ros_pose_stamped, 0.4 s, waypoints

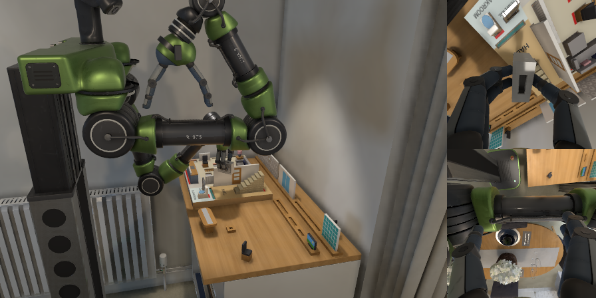R 243 -239 1440, 0 0 -100, 100 0 0, 126, tips 0 -75 146, 12 74 147, -12 74 147. L 483 256 1026, 8 9 -99, 67 73 12, 23, tips 0 20 144, 12 -20 146, -12 -20 147. Base. Camera 169 -1037 1636, 21 90 -37, 97 -23 1
right_pose: {position: {x: 0.2427, y: -0.2394, z: 1.4401}, orientation: {x: -0.707, y: -0.707, z: 0.000, w: 0.001}}
right_gripper: {position: 0.1261}
right_thumb: {thumb_x: 0.0000, thumb_y: -0.0748, thumb_z: 0.1456}
right_index: {index_x: 0.0115, index_y: 0.0736, index_z: 0.1467}
right_middle: {middle_x: -0.0115, middle_y: 0.0736, middle_z: 0.1467}
left_pose: {position: {x: 0.4834, y: 0.2565, z: 1.0257}, orientation: {x: 0.364, y: 0.929, z: 0.056, w: 0.022}}
left_gripper: {position: 0.0232}
left_thumb: {thumb_x: 0.0000, thumb_y: 0.0200, thumb_z: 0.1445}
left_index: {index_x: 0.0115, index_y: -0.0205, index_z: 0.1464}
left_middle: {middle_x: -0.0115, middle_y: -0.0201, middle_z: 0.1466}
base: {forward: 0.0000, left: 0.0000, turn_left: 0.000}

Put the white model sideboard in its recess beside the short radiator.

right_pose: {position: {x: 0.2427, y: -0.2390, z: 1.4402}, orientation: {x: -0.707, y: -0.707, z: 0.001, w: 0.001}}
left_pose: {position: {x: 0.4318, y: 0.4282, z: 1.0262}, orientation: {x: 0.208, y: 0.976, z: 0.062, w: 0.009}}
left_gripper: {position: 0.0083}
left_thumb: {thumb_x: 0.0000, thumb_y: 0.0085, thumb_z: 0.1407}
left_index: {index_x: 0.0115, index_y: -0.0111, index_z: 0.1433}
left_middle: {middle_x: -0.0115, middle_y: -0.0098, middle_z: 0.1435}
base: {forward: 0.0000, left: 0.0001, turn_left: 0.000}
